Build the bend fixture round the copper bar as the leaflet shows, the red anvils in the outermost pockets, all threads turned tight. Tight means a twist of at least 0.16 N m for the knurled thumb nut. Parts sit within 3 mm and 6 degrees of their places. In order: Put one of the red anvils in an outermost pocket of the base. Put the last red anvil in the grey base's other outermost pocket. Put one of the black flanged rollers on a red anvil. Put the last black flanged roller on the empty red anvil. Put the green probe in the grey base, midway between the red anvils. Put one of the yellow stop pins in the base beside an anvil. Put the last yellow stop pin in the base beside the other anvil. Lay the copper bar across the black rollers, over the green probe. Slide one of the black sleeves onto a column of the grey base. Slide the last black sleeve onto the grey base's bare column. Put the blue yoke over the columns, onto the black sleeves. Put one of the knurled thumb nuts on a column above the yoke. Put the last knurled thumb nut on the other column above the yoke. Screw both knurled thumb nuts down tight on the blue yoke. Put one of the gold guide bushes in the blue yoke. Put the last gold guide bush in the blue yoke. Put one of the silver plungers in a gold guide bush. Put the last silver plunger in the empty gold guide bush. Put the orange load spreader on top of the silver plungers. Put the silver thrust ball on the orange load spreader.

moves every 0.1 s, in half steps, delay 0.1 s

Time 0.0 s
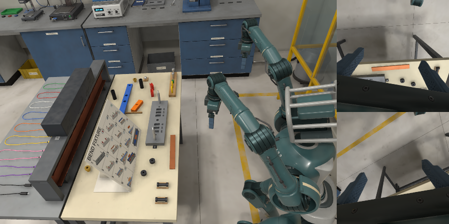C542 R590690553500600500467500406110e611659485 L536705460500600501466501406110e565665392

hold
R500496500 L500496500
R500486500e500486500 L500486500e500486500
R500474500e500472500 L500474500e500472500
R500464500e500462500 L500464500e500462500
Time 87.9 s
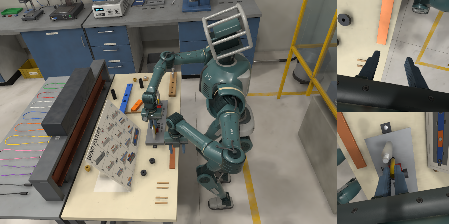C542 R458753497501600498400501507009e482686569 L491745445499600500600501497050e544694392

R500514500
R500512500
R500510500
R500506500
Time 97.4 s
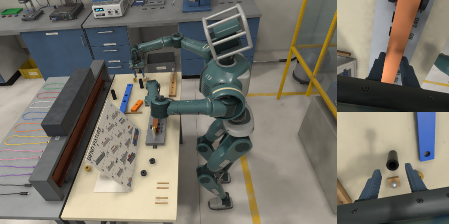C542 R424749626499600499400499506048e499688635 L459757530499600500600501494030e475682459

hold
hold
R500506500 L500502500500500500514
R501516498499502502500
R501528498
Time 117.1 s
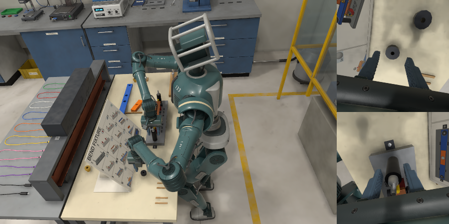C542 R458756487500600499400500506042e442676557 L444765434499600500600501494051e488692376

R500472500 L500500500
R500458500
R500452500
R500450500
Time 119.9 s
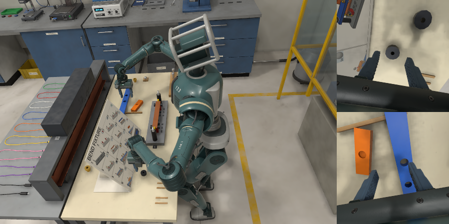C542 R402759584499600495400499505060e467687622 L444765434499600500600501494051e487691376

R483524530
R494514510
R497504503
hold
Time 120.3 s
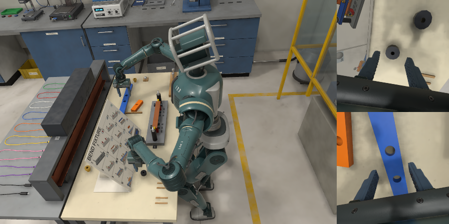C542 R399763590499600495400499505060e466688622 L444765434499600500600501494051e487691376

hold
R501508498
R501518498
R500530500
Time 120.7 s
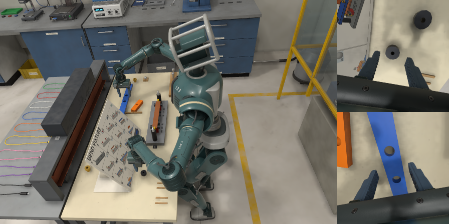C542 R399764590498600495400499505060e466689622 L444765434499600500600501494051e487691376

R498538499
R500534500
R500522500
R500510500
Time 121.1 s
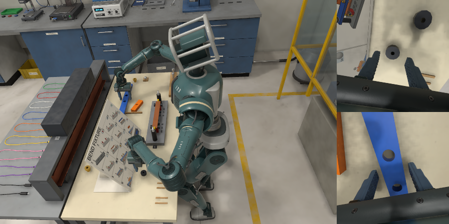C542 R399771590499600495400499505060e465692621 L444765434499600500600501494051e487691376

hold
hold
R500500500500500500460
R500500500500500500460
R500500500500500500460
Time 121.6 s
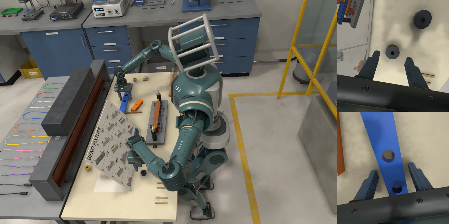C542 R399772590499600495400499505054e465692621 L444765434499600500600501494051e487691376

R500500500500500500460
R500500500500500500460
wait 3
R500492500
R500476500
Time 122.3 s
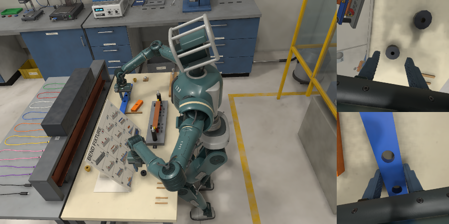C542 R399772590499600495400499505040e465692621 L444765434499600500600501494051e487691376

R498446499
R498414499
R500394500e512456507
R500388500e510452503
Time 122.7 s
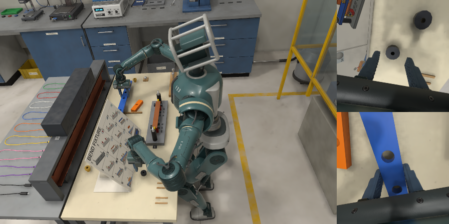C542 R399759590498600495400499505040e467686622 L444765434499600500600501494051e487691376

R498390499e510454501
R498394499
R498390499
R500390497
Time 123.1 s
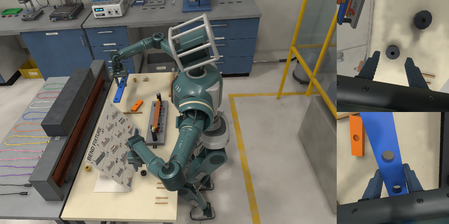C542 R399735590499600495400499505040e469677622 L444765434499600500600501494051e487691376

R508396484
R521406465
R535426446
R545454428500502500500e506470492
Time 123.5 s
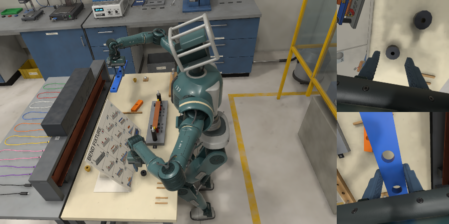C542 R402714584498600495400499505040e470669620 L444765434500600500600500494051e487691376

R552478416501502498500e503472490
R556490411
R557496410
R559498411500498500500
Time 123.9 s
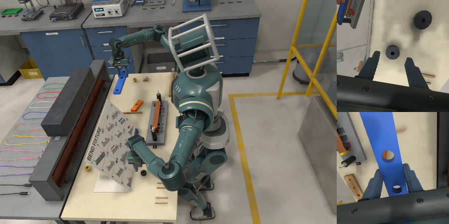C542 R414710566499600496400499506040e469665618 L444765434500600500600500494051e487691376

R557496410502498501500
R557496410503500500500 L500500500
R556502411e478474461
R555512413e476476457
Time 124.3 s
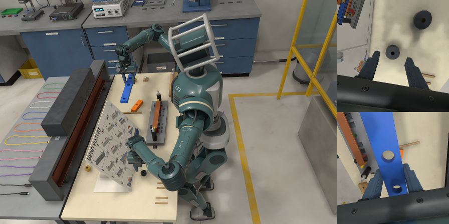C542 R426710547499600498400499506040e465660611 L444765434499600500600501494051e487691376

R548532423e473488457
R538558438e471504463
R526578459e472518474
R514580480500500500500
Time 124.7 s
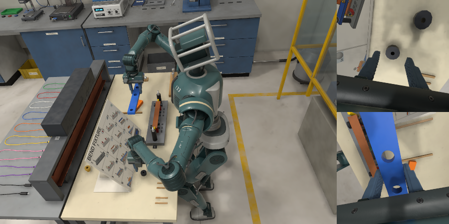C542 R436719531499600498400499506040e459660603 L444765434499600500600501494051e487691376

R505568494
R501548498
R500528500
R500510500
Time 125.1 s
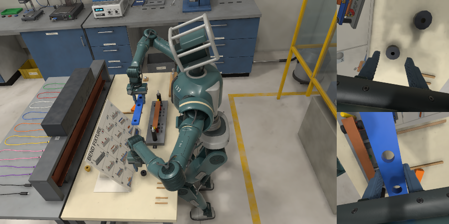C542 R437733529499600498400499506040e456665602 L444765434499600500600501494051e487691376

hold
hold
R508496499
R521496499
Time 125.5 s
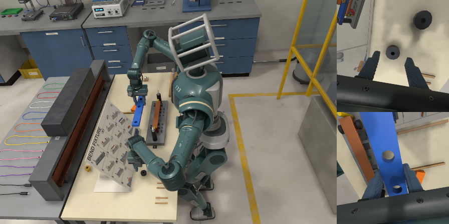C542 R437734529499600498400500506040e456665602 L444765434499600500600501494051e487691376

R539496496
R555498496
R564498496501498498500e506486499
R566500495e505484497
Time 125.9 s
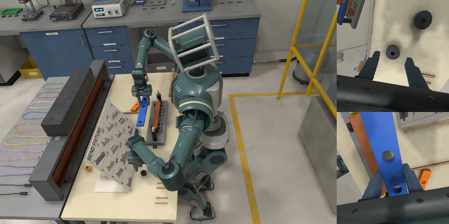C542 R447735529499600498400499506040e457663603 L444765434499600500600501494051e487691376

R558508496e502490494
R547518497e496498492
R527522499
R510520501
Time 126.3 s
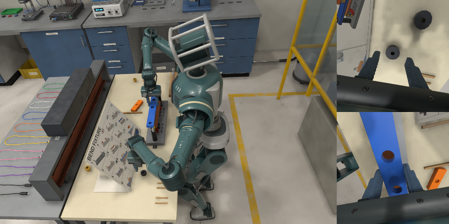C542 R459738528500600499400500505040e457663601 L444765434499600500600501494051e487691376

R501518498
R500518500
R500516500
R500516500
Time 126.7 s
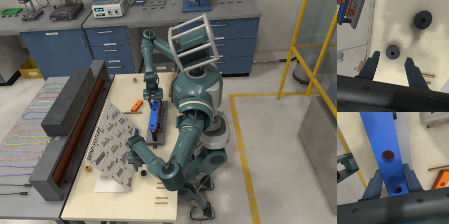C542 R459743528500600499400500505040e455665600 L444765434499600500600501494051e487691376

R500516500
R500516500
R500514500
R500510500
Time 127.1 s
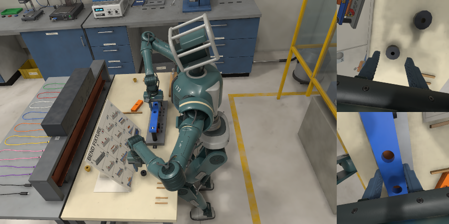C542 R459747528500600499400500505040e454668600 L444765434499600500600501494051e487691376

hold
hold
hold
R500500500500500500514 L500508500
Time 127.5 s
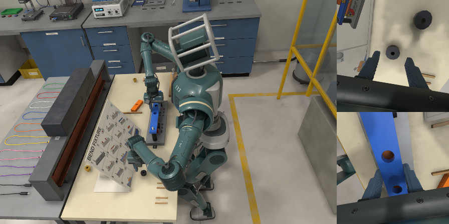C542 R459748528500600499400500506040e453668599 L444765434499600500600501494051e487691376

L500518500
L500530500
L500538500501502498500
L500532500
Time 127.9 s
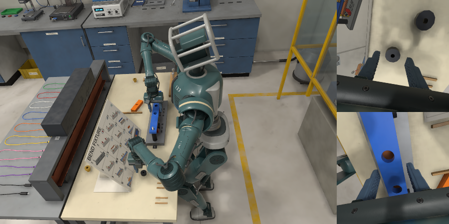C542 R459748528500600499400500506054e453668599 L444770434500600500600500494051e485692376

R502498501 L499520502500500500460
R502486501 L500510500500500500460
R500472503 L500502500502500501460
R500464518 L500500500502500501460
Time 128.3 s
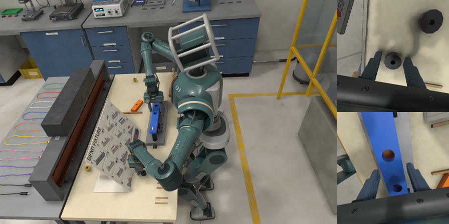C542 R459746528500600499400500506054e455667600 L444774434500600500600500493036e485693377

R502460538e540480546 L500500500500500500500
R502462567e559488573
R502464588
R503468596
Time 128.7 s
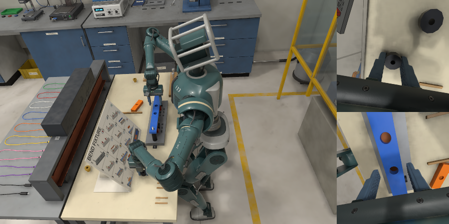C542 R459738539500600499400500505054e467665616 L444774434500600501600500494029e485692377

R502470598 L500496500
R502470598 L500482500
R502470598 L500462500
R502470598 L500432503
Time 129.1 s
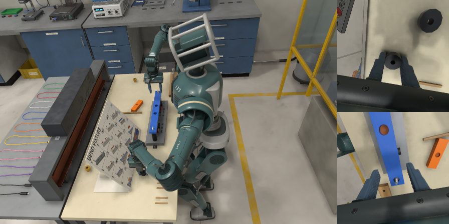C542 R460731561499600499400499506054e490674634 L444771434500600501600500494029e486692376

R500470599 L502408507500498500500
R501472602 L501402524500492500500
R500472599 L500408544498486499500
R499476598 L499428570498480499500e435454531
